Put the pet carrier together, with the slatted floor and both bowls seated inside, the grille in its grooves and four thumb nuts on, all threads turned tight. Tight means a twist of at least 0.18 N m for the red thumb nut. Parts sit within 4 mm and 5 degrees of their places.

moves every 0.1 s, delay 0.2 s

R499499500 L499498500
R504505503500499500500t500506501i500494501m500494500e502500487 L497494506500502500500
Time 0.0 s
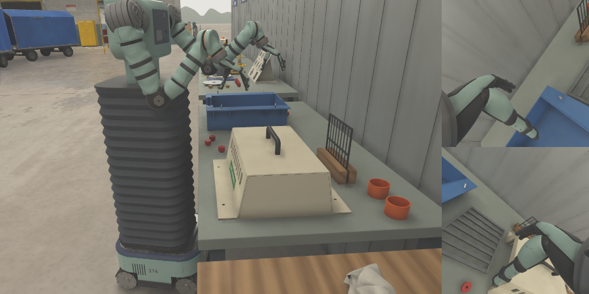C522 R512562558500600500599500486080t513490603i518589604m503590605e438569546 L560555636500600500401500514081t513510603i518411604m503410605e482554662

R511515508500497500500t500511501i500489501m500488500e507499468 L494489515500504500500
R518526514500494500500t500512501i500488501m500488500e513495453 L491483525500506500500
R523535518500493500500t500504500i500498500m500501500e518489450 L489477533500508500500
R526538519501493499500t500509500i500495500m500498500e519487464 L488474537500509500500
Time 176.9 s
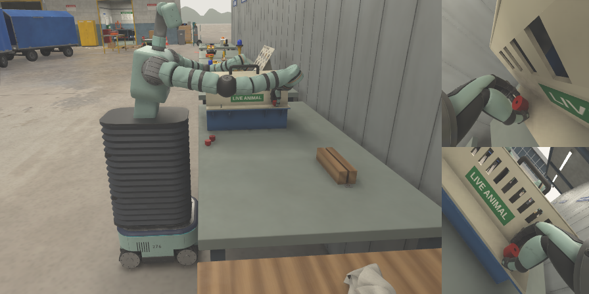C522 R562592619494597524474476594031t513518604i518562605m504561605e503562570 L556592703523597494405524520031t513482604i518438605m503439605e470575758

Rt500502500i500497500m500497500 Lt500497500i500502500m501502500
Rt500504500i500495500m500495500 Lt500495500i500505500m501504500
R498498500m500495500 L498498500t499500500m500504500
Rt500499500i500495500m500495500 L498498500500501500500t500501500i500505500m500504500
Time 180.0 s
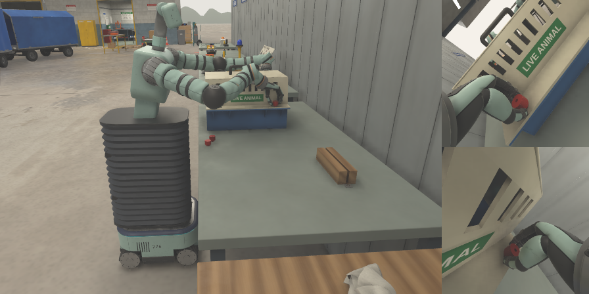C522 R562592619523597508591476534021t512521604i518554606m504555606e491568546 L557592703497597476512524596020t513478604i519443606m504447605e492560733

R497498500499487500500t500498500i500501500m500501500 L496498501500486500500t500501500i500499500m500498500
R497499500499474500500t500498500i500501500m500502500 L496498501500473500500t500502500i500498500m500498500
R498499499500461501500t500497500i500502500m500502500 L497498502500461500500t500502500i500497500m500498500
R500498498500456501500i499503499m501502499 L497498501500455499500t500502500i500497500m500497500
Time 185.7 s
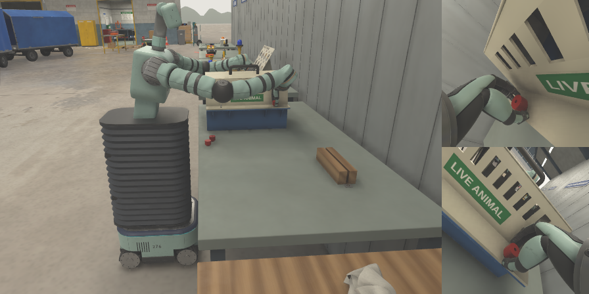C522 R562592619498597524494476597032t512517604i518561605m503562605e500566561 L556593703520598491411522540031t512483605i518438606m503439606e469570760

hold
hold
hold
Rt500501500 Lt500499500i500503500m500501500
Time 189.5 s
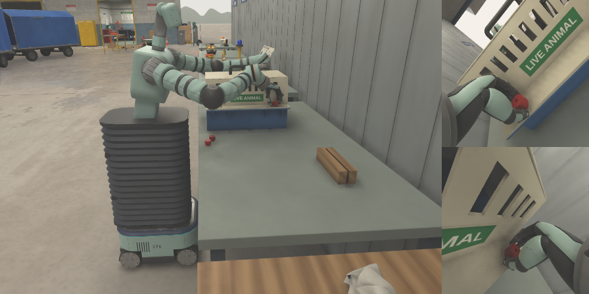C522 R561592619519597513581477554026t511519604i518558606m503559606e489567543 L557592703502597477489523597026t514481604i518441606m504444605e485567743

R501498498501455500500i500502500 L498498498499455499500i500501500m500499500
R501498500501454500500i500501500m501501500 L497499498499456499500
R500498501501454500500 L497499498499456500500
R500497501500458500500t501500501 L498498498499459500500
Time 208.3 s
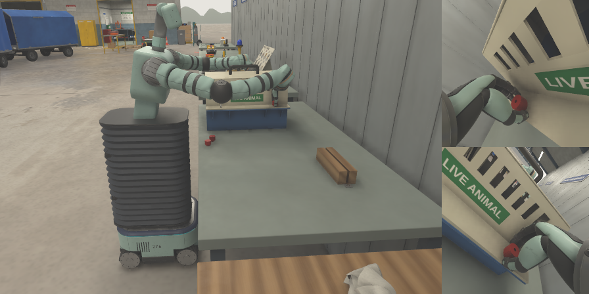C522 R562592619497597524492476597029t513518604i518560605m503561605e500564561 L556593703520598492410522537029t513482604i518439606m503442605e470564763

Rm501501500
R497498500499500500500
Rm500502500 L499499500
Lt500501500i499500499
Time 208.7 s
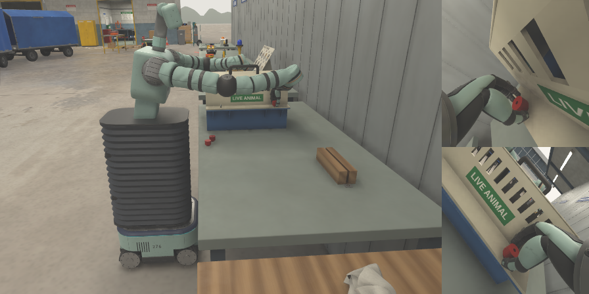C522 R562592619494597523474476594031t513517604i518562605m503561605e503561568 L556592703523597495405524520030t513482604i519439606m503440605e471564761

Rt500504500i500497500m500496500 Lt500496500i499507499m500504500
Ri500496500
Rt500504500m500495500 Lt500499500i500505500m500505500
R498498500t500499500i500496500m500495500 Lt500502500i500499500m500505500
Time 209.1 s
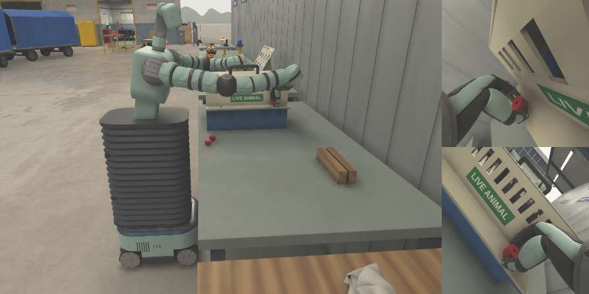C522 R562592619494597523474476594029t513518604i517560605m504559605e504561569 L556592703523597495405524520027t513481604i518442605m503442605e471564761

Ri500496500m500495500 Lm500505500
Rm499500500 Lm500505500
Ri500496500m500501500 Lt500494499i500505499m501501499
Rt500502500i501500500m500499500 Lt501488498i500508498m501502498
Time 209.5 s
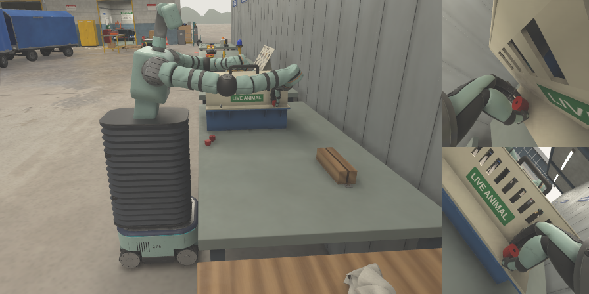C522 R562592619494597523474476594025t513517604i517556605m504555606e504561569 L556592703523597495405524520026t513483604i518442605m503446605e471564761

Rt501511498i500495498m500495498
Rt501514497i500493498m500494498 Lt501489497i499508498m500504498
R498499500500504500500t501515497i499492498 L499498500500504500500t501487497i499509498
R498498500500514500500t501515496i499491497m501494498 L499498500500514500500t501486496i499510497m500505498
R497498499500522500500t501516496 L499499501500522500500
R497498499501525500500t502517496i499490497m500493498 L499498501500524500500
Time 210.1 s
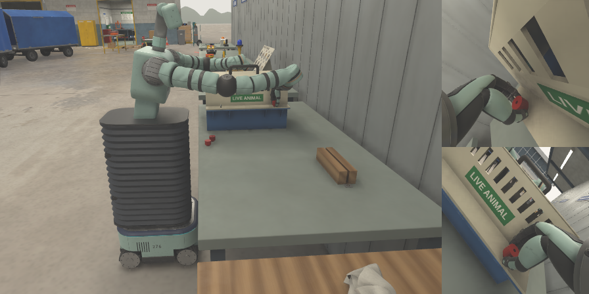C522 R562592619494597523476477594021t513519604i518554605m503554605e503562567 L556592703523597495405523522022t513480604i518444605m503446605e470564762

R498498500501521499500t504519495i499489496m500492497 L499498501499520500500t500485497i500511497
R498498500501511499500t505521494i499487496m500491497 L499498500499511499500t498487497i500511497
Rt505522493m501490496 L499498500
Lt498484495i500512496
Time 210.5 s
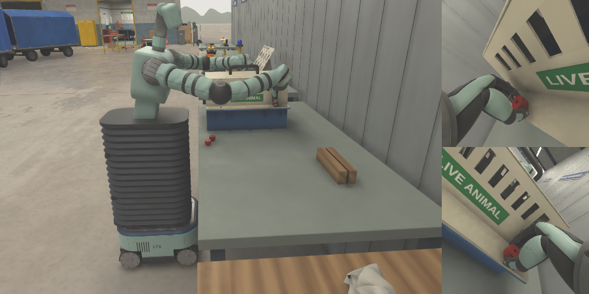C522 R561592619502597523508477597021t511520604i518553605m503554605e497566554 L556592703519597487417523551021t515479604i517444605m503447604e469562763

Lt498482495i500514496m501505499
Rm500490496 Lt498480493i499515495m501506498
hold
L499498499
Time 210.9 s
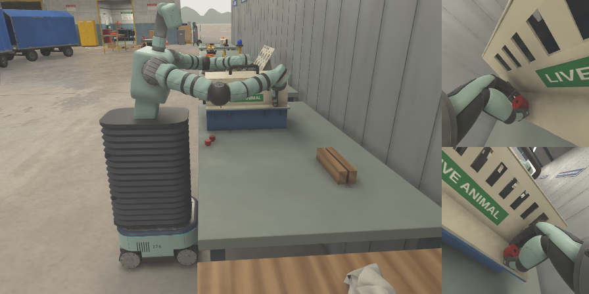C522 R561592619503597523510476597020t511520604i518553605m504554606e496567553 L556592703519597486419524553021t515479604i518444605m503447605e469563763

Lt497480494
hold
Rt506522493
hold
R499498500500501500500 L499498499500501500500
R498498500500509500500 L499498500500508500500
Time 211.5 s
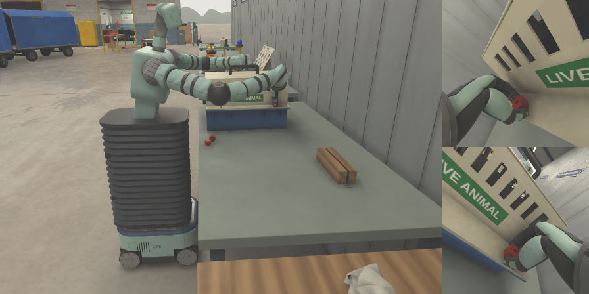C522 R561592619503597524510476597020t511520604i517553605m503554606e496567553 L556592703519597486419524553021t514479604i517444605m504447605e469563763

R498498500500518500500 L499498500500516499500
R498499500500522500500 L499498500500520499500
R497499500500523500500 L500498501500521500500
R498498500501516500500 L499498500500514499500
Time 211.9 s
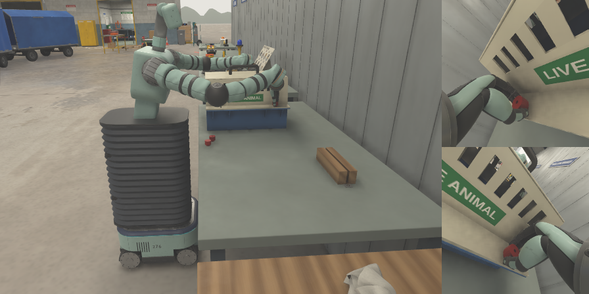C522 R562592619507597522527477593020t511520604i518553605m503554606e494567549 L556592703517597483428524565021t514479604i517444605m504447605e469563763

Rt508522493i499486495 L499498500500506499500t496480493i500515495
hold
hold
R499499499500507500500 L499498500500506500500t494480493
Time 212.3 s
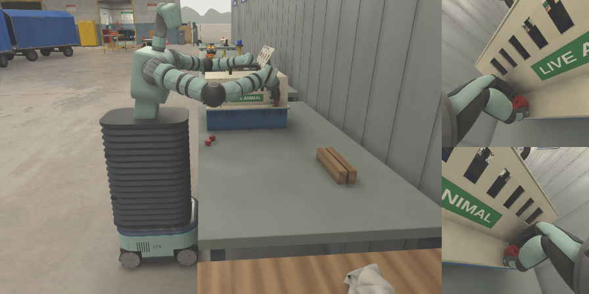C522 R561592619511597521544476587019t513521604i517552605m503554606e491566545 L556592703514597481440524577020t515479604i517444605m504447605e472565760

R498499499500514500500t504521493i500487495 L499498500500513500500
R498499499500517500500 L499498500500515499500
R499498499500515500500 L499498500500514499500
R499498499500509499500t504520494m501488495 L499498500500509500500
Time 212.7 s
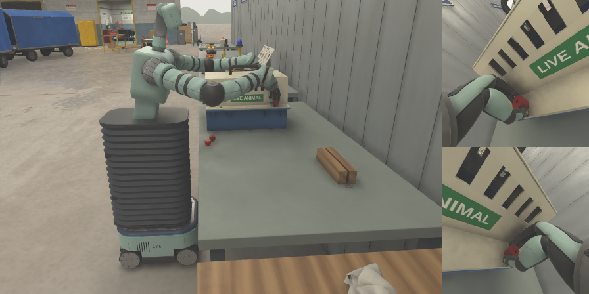C522 R561592619513597519555477580019t513522604i518552605m503555606e490565543 L556592703511597479450524583020t515478604i518444605m504447605e474566758

R499498499500504499500
hold
Lt493481494
R499499499500499500500 L499498500500502499500
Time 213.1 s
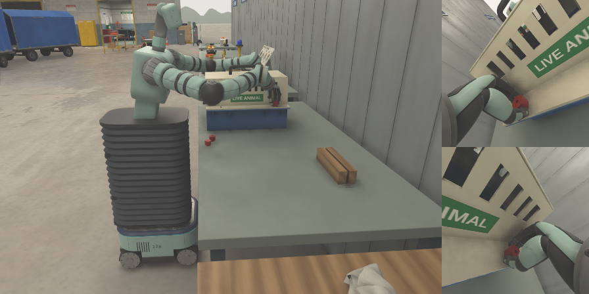C522 R561592620516597518563476574019t512522604i519551605m504555606e489563542 L556592703509597478459524588020t515478604i517444605m504447605e476566756

R499499498500492500500 L499498500500507499500
R499498498500486500500 L499498500500512500500
R499498498501490500500 L499499499500514500500
L498498499500514500500
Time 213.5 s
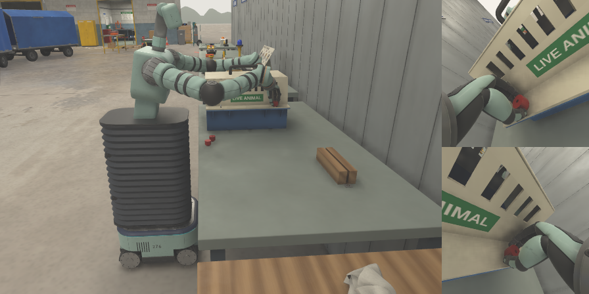C522 R561592619514597519557477579019t513522604i519551605m504555606e490564542 L557592703508597477465524590019t511477604i517443605m504447605e477566755

L497498499500509499500i500517494m500504499
hold
L497498499500501500500
hold
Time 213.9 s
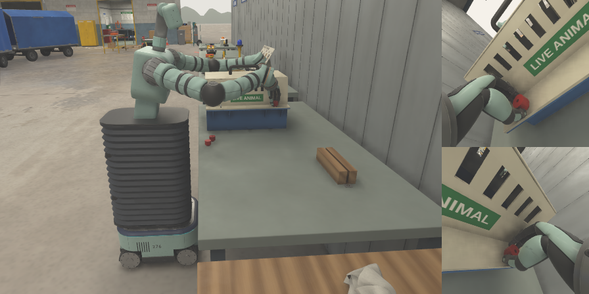C522 R561592619512597520552476582019t514522604i519552605m504555606e490564543 L557592703505597476479524595019t511477604i517443605m503448604e481565750

hold
R498498499500508499500 L497498499500492500500t499482494
R498498500500516500500i498489496m500487494 L496498498500485500500
R498498500500519500500 L496498498500489499500
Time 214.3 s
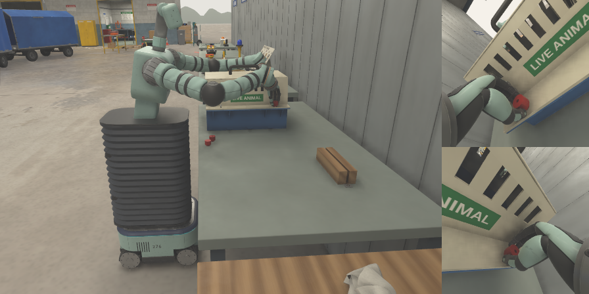C522 R561592619513597520554476581019t514522604i519552605m504555606e490564543 L557592703505597476477524594019t511477604i518444605m503448605e481565750

R498498500500519499500
R499498499500512499500
Lt503482494
R499498498
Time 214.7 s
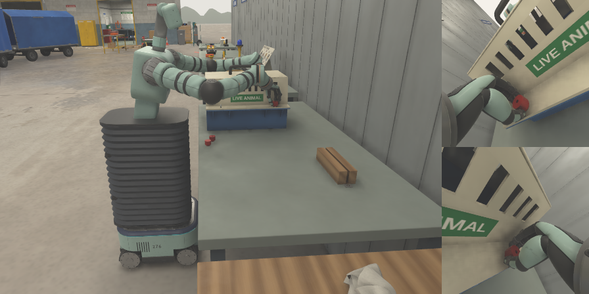C522 R561592620518597515573476564019t511522604i518551605m503556606e489562541 L557592703509597478465524590019t509477603i518444605m503448605e478566754

Rt508520494
R499498499500500500500 L498498499500500500500
Lt504482494
hold
hold
